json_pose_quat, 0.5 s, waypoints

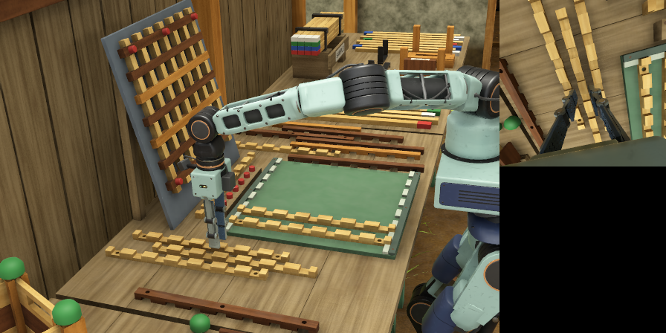R 576 303 71, -1 0 -100, -1 -100 0, 29. Base. Camera -4 1531 873, 33 -84 -42, -94 -34 -6
{"arm": {"position": [0.576, 0.303, 0.071], "rotation": [0.001, 1.000, -0.003, -0.003], "gripper": 0.029}, "base": [0.000, 0.000, 0.000]}

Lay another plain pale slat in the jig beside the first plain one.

{"arm": {"position": [0.576, 0.304, 0.025], "rotation": [0.000, 1.000, -0.002, -0.003]}}
